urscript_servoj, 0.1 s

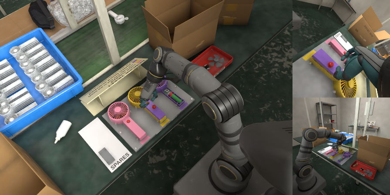R joints -5 17 -16 95 41 80 -113, 449 42 78, 0 0 -100, 0 100 0, 13, tips 14 22 91, 14 57 92, 6 37 62. Torso joints 335. Base. Camera -3 350 922, 47 -31 -83, -66 -74 -10
servoj([-0.0870, 0.2927, -0.2872, 1.6611, 0.7232, 1.4039, -1.9697])
rq_move(215)
set_thumb([0.014, 0.022, 0.091])
set_index([0.014, 0.057, 0.092])
set_middle([0.006, 0.037, 0.062])
set_torso([0.335])
set_base([0.000, 0.000, 0.0000])

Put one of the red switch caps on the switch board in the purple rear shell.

servoj([-0.0641, 0.2775, -0.2886, 1.7269, 0.7569, 1.3956, -2.0294])
set_thumb([0.014, 0.021, 0.090])
